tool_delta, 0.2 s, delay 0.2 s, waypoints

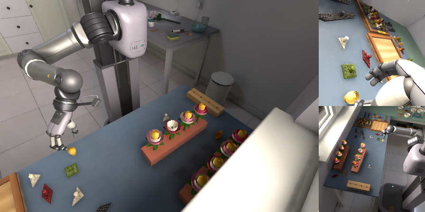R -273 465 290, 1 100 0, -38 1 -93, 36, tips 12 15 105, 20 64 106, 5 64 105, -8 34 55. Base. Camera 549, 4 70 71, 100 -6 0

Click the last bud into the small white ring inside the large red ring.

R488505534500499499501t500499500i500501500m500500500r500500500 B500500500
